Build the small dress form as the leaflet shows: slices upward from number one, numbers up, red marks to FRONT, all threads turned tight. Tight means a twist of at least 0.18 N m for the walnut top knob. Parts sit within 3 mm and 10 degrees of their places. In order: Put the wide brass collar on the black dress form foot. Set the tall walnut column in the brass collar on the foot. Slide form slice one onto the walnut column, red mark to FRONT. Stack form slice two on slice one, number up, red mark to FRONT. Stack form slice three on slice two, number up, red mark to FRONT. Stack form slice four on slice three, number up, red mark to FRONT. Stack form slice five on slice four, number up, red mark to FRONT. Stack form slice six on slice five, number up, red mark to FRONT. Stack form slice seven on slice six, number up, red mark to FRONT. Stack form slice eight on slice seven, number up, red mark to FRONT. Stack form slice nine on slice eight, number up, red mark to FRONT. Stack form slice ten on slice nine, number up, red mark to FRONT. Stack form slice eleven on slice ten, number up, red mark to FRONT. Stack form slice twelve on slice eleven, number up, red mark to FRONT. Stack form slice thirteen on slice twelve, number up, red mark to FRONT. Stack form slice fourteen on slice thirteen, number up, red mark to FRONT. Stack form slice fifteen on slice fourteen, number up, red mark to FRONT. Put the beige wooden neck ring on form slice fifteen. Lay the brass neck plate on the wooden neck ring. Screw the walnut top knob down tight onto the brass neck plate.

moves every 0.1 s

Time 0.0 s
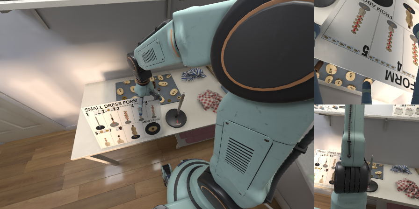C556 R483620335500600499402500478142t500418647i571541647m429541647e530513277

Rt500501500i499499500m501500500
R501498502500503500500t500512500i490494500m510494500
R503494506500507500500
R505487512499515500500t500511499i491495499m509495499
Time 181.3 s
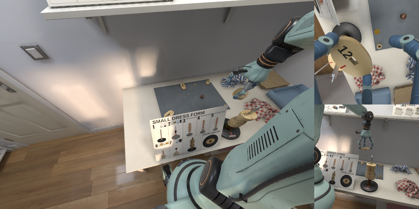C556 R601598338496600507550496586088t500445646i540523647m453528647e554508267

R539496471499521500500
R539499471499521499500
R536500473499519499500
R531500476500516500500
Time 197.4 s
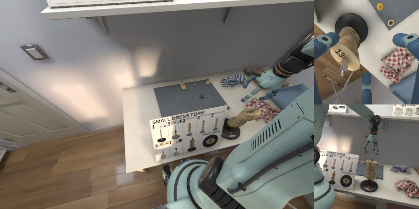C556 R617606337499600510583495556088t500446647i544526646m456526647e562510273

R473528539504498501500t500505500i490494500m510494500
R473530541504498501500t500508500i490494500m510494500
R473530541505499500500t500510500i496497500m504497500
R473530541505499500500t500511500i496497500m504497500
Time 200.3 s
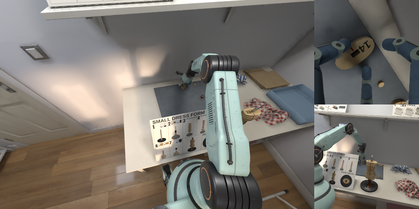C556 R558671425494593537577481560055t500464647i531518646m470518646e555563330

R500512499
R500508500500501500500t500506500i495498500m504497500
R500505500t500512500i490495500m510494500
R500504499t500512500i490495500
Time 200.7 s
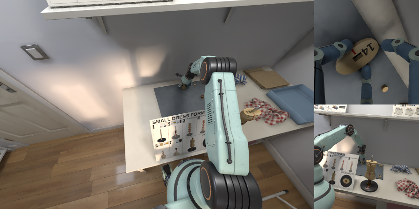C556 R559675424494593537578481560047t500469647i527516646m473516646e555565331

Rt500502500m501500500
Rt500502498i500499499m502496498
Rt500502498i500500499m504494497
Rt500506498i498498498m507492497
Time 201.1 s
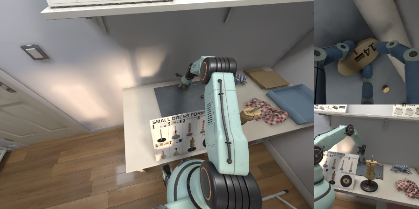C556 R559676424494593537578481560041t500471646i522513646m475517646e555565331

Ri497498499m506493498
hold
hold
hold
R500497499
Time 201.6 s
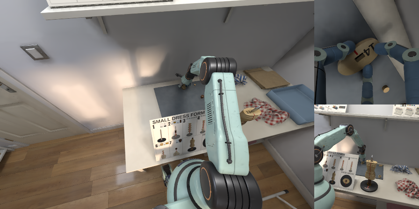C556 R559676424494593537578481560038t500472646i519511645m475517646e555565331

R501492498500499500500
R505483494500497500500
R510476487500494500500m505492498
R516470477500490500500
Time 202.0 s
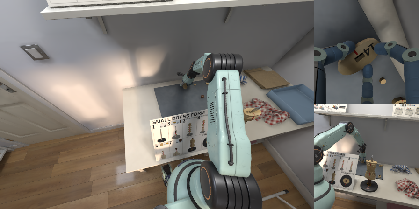C556 R561669421492593537575481563038t500472647i519511644m475517646e556559328

R520467470500487500500
R524464465500484500500
R527463461499483500500
R528463460499482500500
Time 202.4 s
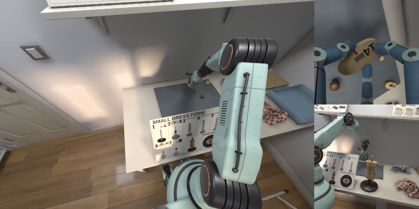C556 R570654406485593535559481578038t500471647i519511644m475516647e562542318

R528464460499482500500
R527464460499482500500
R528463459499482500500
R528463459499482500500
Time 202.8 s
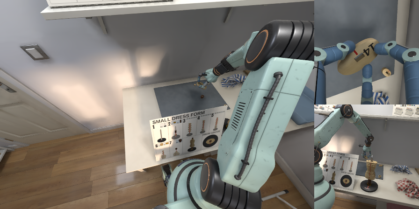C556 R582638389476592530536480591038t500471647i519511644m475516647e568530305

R528464460499482500500
R528463459498482499500
R528464460498483499500
R528464459499482500500
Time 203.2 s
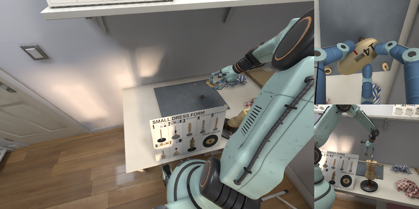C556 R594622371470593522512481597038t500471647i519511644m475516647e571522293

R528464459499482500500
R529463459498482500500
R529463459498482500500
R529468459499482500500
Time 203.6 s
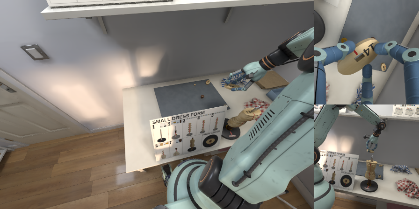C556 R606606353464593513485481597038t500471647i519511644m475516647e573517284

R529473459499482499500
R530481458499483499500
R529488459498483500500
R527494462498484500500
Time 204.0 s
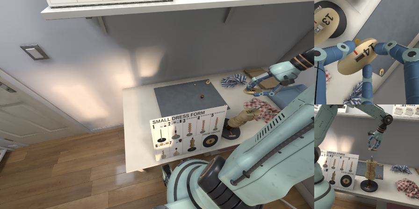C556 R618597335463593504461480590038t500471647i519511644m475516647e576516279

R524499468499486500500
R517500476499490500500
R510500486499494500500
R505500494
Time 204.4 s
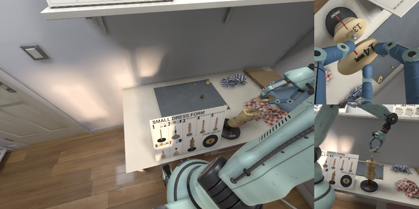C556 R625596324462593498447480583038t500471647i519511644m475516647e579517278

R502500498
hold
R500500500
hold
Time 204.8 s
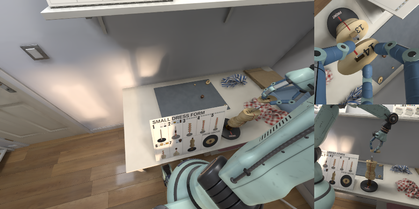C556 R626596324462593497447481583038t500471647i519511644m475516647e579517278

R497502498
R494504494
R492506491
R491507490
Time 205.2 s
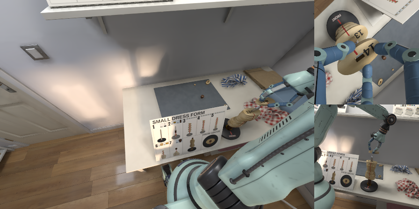C556 R623598321462593497447481583038t500471647i519511644m475516647e578515276

R494508493
R497509496
R499510499
R500510500
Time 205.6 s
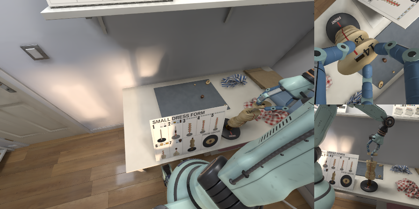C556 R622602319462593497447481583038t500471647i519511644m475516647e576515276

R500511500
R500512500
R501515500
R500518500
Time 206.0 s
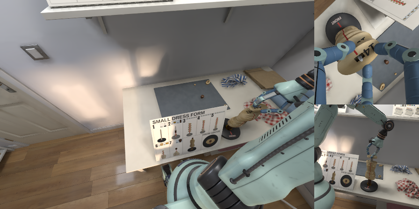C556 R622608319462593497447481583038t500471647i519511644m475516647e578516277

R500519501
R500519500
R500513500
R500508500t500505499m504494499
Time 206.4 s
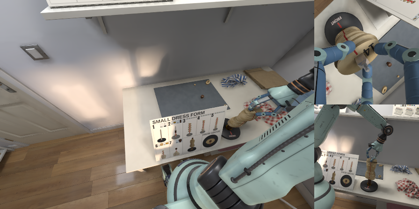C556 R622615319462593497447481583038t500471647i519511644m475516647e580517278

Rt500502500m501498500
R500501500t500499500i501501500m499500500
Rt500497499i503502500m498501499
Rt500495499i505503500m496502499
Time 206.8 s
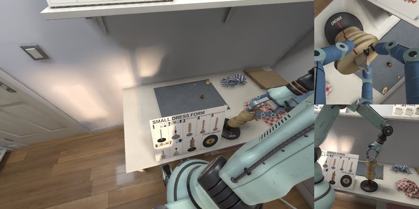C556 R622616319462593497447481583042t500469646i521512644m473517647e580517279

Rt500492499i510506501m493503499
Rt500494500m495502500
Ri507504502m498500501
hold
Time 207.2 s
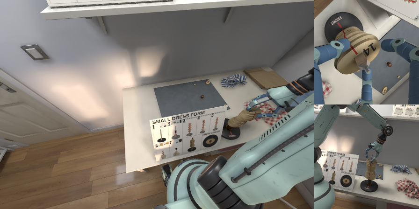C556 R622616319462593497447481583057t500463646i530517646m468519647e580517279

Ri502501501m501499500
hold
Rt500501500i501501500
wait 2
R500497500
R498495500
R490492499
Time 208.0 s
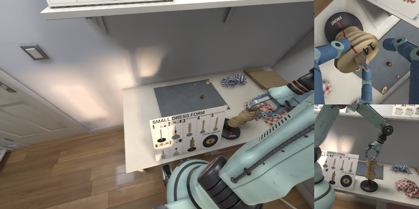C556 R622615319462593497447481583057t500464646i532518647m469518646e580517278

R482489499
R474489500500501501500
R469492503500503501500t500504500i496497500m504497500
R472499513500508501500
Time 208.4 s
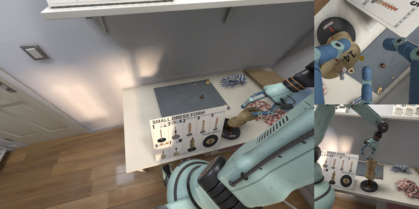C556 R613611320462592498448481583057t500464646i532518647m469518646e572513275

R481508524500514502500t500504500
R492517537500520502500t500503500i496498499m504498499
R501523547501524502500t500499500i499500500m501500500
R505526551501526501500t500503500i495498499m504498499
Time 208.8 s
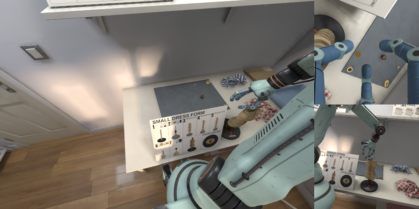C556 R606617335461592508474480594046t500468646i527515646m474515646e573516280

R506527553501528501500t500500501i501500501m499501501
R507527554502528501500
R508527554502528501500t500499500
R508527553502528500500i501501500
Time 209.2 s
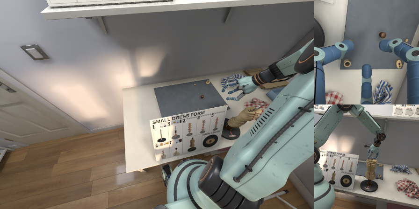C556 R609629358466591524514480597046t500469647i527515647m473516647e580524291

R507527552502528500500
R507528553502528500500
R508527553502528500500
R508527553503528500500
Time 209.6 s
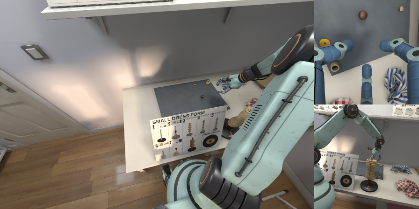C556 R613640381478591536552480583047t500468646i527516647m473516647e582533302

R508527553503528500500
R508527553502528500500
R508528553502528500500
R508527552503528499500
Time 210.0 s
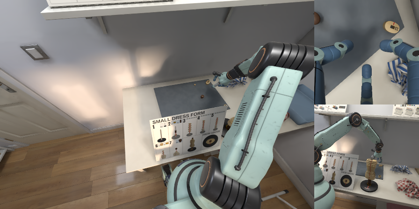C556 R616653404494590543581479555047t500468646i527516647m473516647e582547315

R507526551503528499500
R507525551502528499500
R507524549502527499500
R507521543502525499500
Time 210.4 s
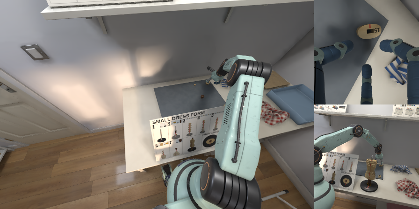C556 R619662423510590543595478523047t500468646i527516647m473516647e580568327

R506516535502522499500
R504509524502516498500
R503505514502510498500
hold
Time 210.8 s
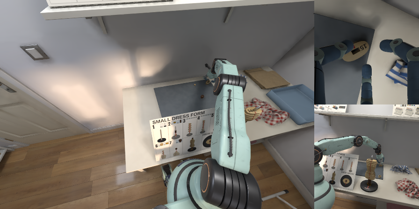C556 R621668436524589540597477494047t500468646i527516647m473516647e578587332

hold
R501500500500500500500
hold
hold
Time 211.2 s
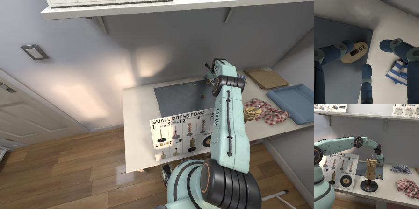C556 R622669436524588540597477493047t500468646i527516647m473516647e578588333

R500499500
R500497501
R500495501
R500495500
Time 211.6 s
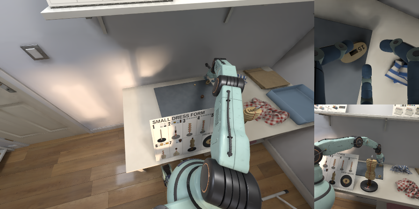C556 R622668437524588540597477493047t500468646i527516647m473516647e578588333

R500495500
R501497501
hold
R500500500
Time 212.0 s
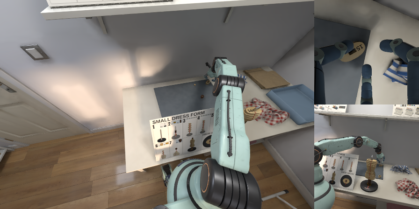C556 R622666437524588540597477493047t500468646i527516647m473516647e579588332

hold
hold
R500502500500502500500
R500506499500505500500
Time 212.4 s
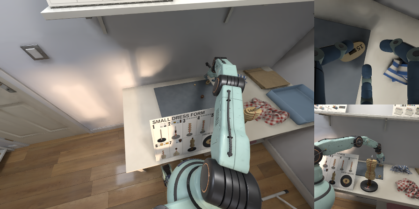C556 R622666437524588540597477493047t500468646i527516647m473516647e578588333

R500510499500508500500
R499512499500509500500
R499514499500509500500
R499514499500507500500
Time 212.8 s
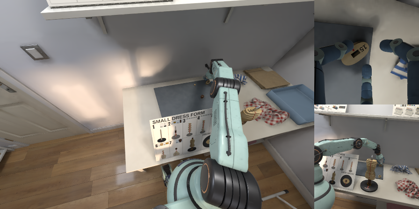C556 R622672436529589536595477480047t500468646i527516647m473516647e577593333

R500511499500504500500
R500509499500502500500t500506500i495497500m506496500
R500506500t500512500i489494500m511493500
R500504500i489494500m511493500
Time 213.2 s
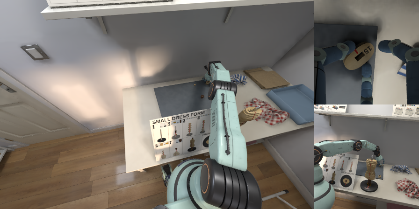C556 R622676436531588535594477476038t500474647i524514647m477513647e577597334

R500502499t500503500i498498499m502499499
Rt500501498i499499498m504495496
Ri500500498m504494496
Rt500506498i495497498m507492497
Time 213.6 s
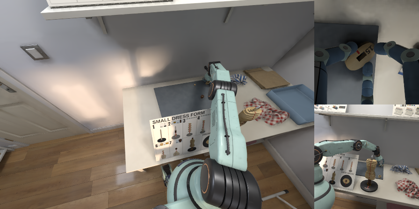C556 R622676435531588535594477476032t500475647i519511646m479514647e577597334

hold
Rm505493498
hold
hold
R500497500
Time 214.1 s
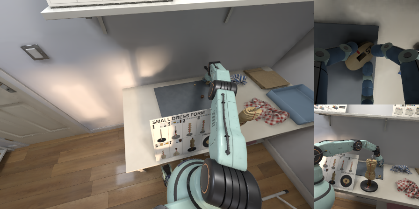C556 R622676435531588535594477476028t500475647i514508644m480514647e577597334

R500492499500499500500
R500484494500495500500m505491497
R501477486500491500500
R502470476500485500500
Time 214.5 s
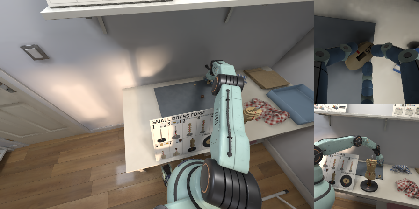C556 R622670433528588537596477483028t500475647i514508644m480513647e577583332

R502466467500479500500
R502463460499475500500
R502463456499473500500
R503462455499472501500
